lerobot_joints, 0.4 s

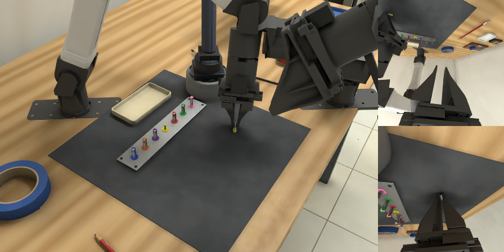R joints 80 22 102 58 110 94, 140 45 13, 34 -8 -94, 24 97 1, 7. L joints 25 7 85 73 40 -85, 334 56 208, -17 -77 -62, 91 -37 20, 18. Camera 728 -98 530, -74 6 -67, 7 100 1
{"right_j1.pos": 79.8, "right_j2.pos": 21.9, "right_j3.pos": 101.7, "right_j4.pos": 57.5, "right_j5.pos": 110.3, "right_j6.pos": 94.1, "right_grip.pos": 9, "left_j1.pos": 25.5, "left_j2.pos": 6.9, "left_j3.pos": 84.7, "left_j4.pos": 72.9, "left_j5.pos": 39.9, "left_j6.pos": -84.9, "left_grip.pos": 24}

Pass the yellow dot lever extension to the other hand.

{"right_j1.pos": 78.6, "right_j2.pos": 16.6, "right_j3.pos": 101.8, "right_j4.pos": 59.8, "right_j5.pos": 113.5, "right_j6.pos": 86.4, "right_grip.pos": 0, "left_j1.pos": 25.5, "left_j2.pos": 6.9, "left_j3.pos": 84.7, "left_j4.pos": 72.9, "left_j5.pos": 39.9, "left_j6.pos": -84.9, "left_grip.pos": 24}
